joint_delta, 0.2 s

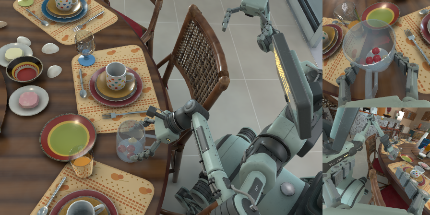R joints 67 35 -14 109 -46 90 -19, 371 -71 250, -31 90 -30, 95 32 -2, 116. L joints 11 125 5 142 -99 78 101, 423 396 50, 49 48 -73, 70 -72 0, 89. Torso joints 135. Camera 103 805 980, 30 -50 -81, -76 -64 11

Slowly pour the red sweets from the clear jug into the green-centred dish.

R500500501501500500500500 L523509519481541511467491
